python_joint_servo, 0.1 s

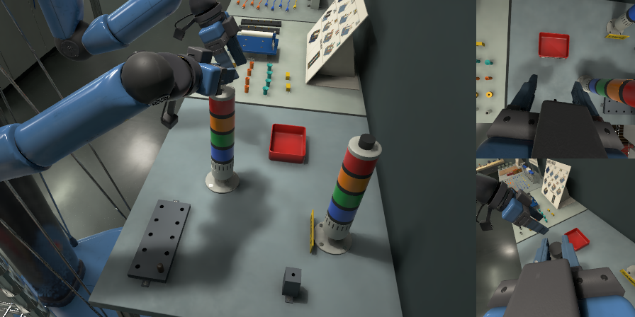R joints -18 -3 121 46 -69 -44, 463 67 1139, 38 83 -41, 91 -42 -1, 25. L joints 6 -4 128 8 -96 -13, 478 228 1063, 47 -8 -88, -17 -98 0, 68. Torso joints 815. Base. Camera 544 -560 1503, -5 72 -69, 100 9 2
right.servo_j([-0.315, -0.061, 2.115, 0.803, -1.202, -0.759])
right.gripper.move(0.025)
left.servo_j([0.106, -0.076, 2.233, 0.133, -1.676, -0.236])
left.gripper.move(0.068)
torso.move(0.815)
base.move(0.000, 0.000, 0.000)

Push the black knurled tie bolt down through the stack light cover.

right.servo_j([-0.317, -0.072, 2.084, 0.810, -1.175, -0.789])
right.gripper.move(0.000)
